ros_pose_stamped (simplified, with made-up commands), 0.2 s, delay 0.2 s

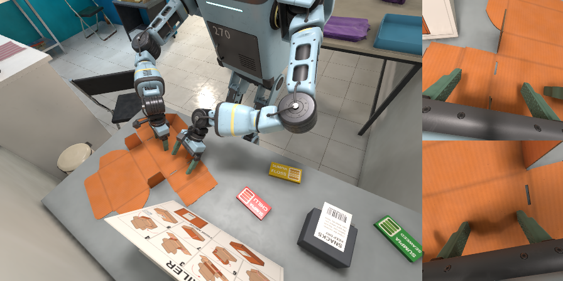R 551 -44 17, 21 -3 -98, -16 -99 0, 83. L 563 130 49, 67 -10 -74, -15 -99 -1, 107. Base. Camera 701 539 700, -36 -48 -80, -70 70 -11
right_pose: {position: {x: 0.5513, y: -0.0441, z: 0.0165}, orientation: {x: 0.991, y: -0.078, z: 0.105, w: 0.009}}
right_gripper: {position: 0.0834}
left_pose: {position: {x: 0.5627, y: 0.1299, z: 0.0495}, orientation: {x: 0.929, y: -0.074, z: 0.362, w: 0.023}}
left_gripper: {position: 0.1065}
base: {forward: 0.0000, left: 0.0000, turn_left: 0.000}

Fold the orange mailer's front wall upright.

right_pose: {position: {x: 0.5510, y: -0.0441, z: 0.0078}, orientation: {x: 0.992, y: -0.075, z: 0.103, w: 0.014}}
right_gripper: {position: 0.0841}
left_pose: {position: {x: 0.5080, y: 0.1387, z: 0.0311}, orientation: {x: 0.914, y: -0.073, z: 0.399, w: 0.026}}
base: {forward: -0.0001, left: 0.0000, turn_left: 0.000}
